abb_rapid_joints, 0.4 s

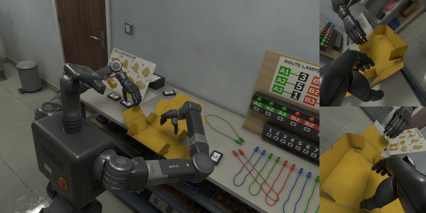R joints 78 32 -62 83 99 -71 -44, 540 -64 971, 11 10 -99, 4 99 11, 82, tips 15 -2 125, 21 95 126, 4 96 125, -13 96 122, -28 97 106. L joints 77 44 -50 76 107 -90 -60, 531 219 1008, 7 -11 -99, 2 99 -11, 64, tips 15 -7 125, 21 -86 125, 4 -86 125, -13 -87 122, -27 -89 109. Torso joints 262. Base. Camera -365 -675 1805, 67 51 -54, 64 -77 7
T_ROB_R: MoveAbsJ [78.1,31.9,-61.8,82.8,98.6,-71.3,-44.4], vmax, fine, tool0;
T_ROB_R: g_MoveTo 82.4;
T_ROB_R: Set_thumb [14.9,-2.0,124.7];
T_ROB_R: Set_index [21.1,95.1,125.9];
T_ROB_R: Set_middle [3.8,95.6,125.3];
T_ROB_R: Set_ring [-12.8,95.9,121.9];
T_ROB_R: Set_little [-27.8,96.5,106.4];
T_ROB_L: MoveAbsJ [76.6,43.9,-49.8,76.4,107.2,-90.0,-60.3], vmax, fine, tool0;
T_ROB_L: g_MoveTo 63.8;
T_ROB_L: Set_thumb [14.6,-7.5,124.6];
T_ROB_L: Set_index [21.1,-86.3,125.4];
T_ROB_L: Set_middle [3.7,-86.4,125.2];
T_ROB_L: Set_ring [-12.8,-86.9,121.8];
T_ROB_L: Set_little [-27.4,-88.6,109.4];
Set_torso [261.9];
Set_base [0.0,0.0,0.0];

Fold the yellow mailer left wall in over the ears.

T_ROB_R: MoveAbsJ [72.1,33.7,-55.3,73.5,111.3,-73.1,-48.8], vmax, fine, tool0;
T_ROB_R: g_MoveTo 82.5;
T_ROB_R: Set_index [21.1,95.3,125.9];
T_ROB_R: Set_middle [3.8,95.8,125.3];
T_ROB_R: Set_little [-27.3,96.6,106.6];
T_ROB_L: MoveAbsJ [75.9,36.7,-55.8,83.7,97.0,-79.1,-52.3], vmax, fine, tool0;
T_ROB_L: g_MoveTo 72.4;
T_ROB_L: Set_thumb [14.6,-2.8,124.6];
T_ROB_L: Set_index [21.1,-90.3,125.4];
T_ROB_L: Set_middle [3.7,-90.3,125.2];
T_ROB_L: Set_ring [-12.8,-90.8,121.8];
T_ROB_L: Set_little [-27.2,-92.9,107.6];
Set_base [0.0,0.1,0.0];
